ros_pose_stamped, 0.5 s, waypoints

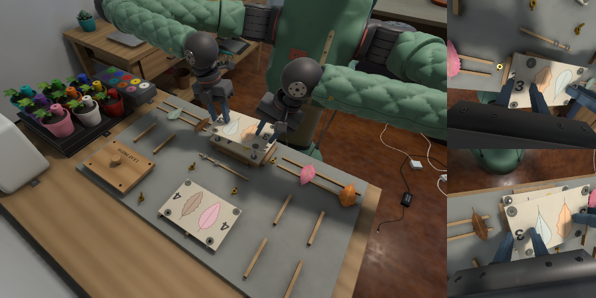R 557 -192 103, 4 27 -96, 11 96 27, 34. L 576 -42 105, -3 -27 -96, -11 -96 27, 34. Camera 1068 39 598, -60 -26 -75, -40 92 0
right_pose: {position: {x: 0.5569, y: -0.1916, z: 0.1031}, orientation: {x: 0.057, y: 0.989, z: 0.135, w: 0.013}}
right_gripper: {position: 0.0344}
left_pose: {position: {x: 0.5756, y: -0.0420, z: 0.1053}, orientation: {x: 0.989, y: -0.058, z: -0.008, w: 0.135}}
left_gripper: {position: 0.0341}

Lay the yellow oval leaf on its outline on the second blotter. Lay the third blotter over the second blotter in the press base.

right_pose: {position: {x: 0.5404, y: -0.1878, z: 0.0984}, orientation: {x: 0.092, y: 0.986, z: 0.139, w: 0.014}}
right_gripper: {position: 0.0333}
left_pose: {position: {x: 0.5694, y: -0.0430, z: 0.1004}, orientation: {x: 0.986, y: -0.092, z: -0.011, w: 0.138}}
left_gripper: {position: 0.0330}
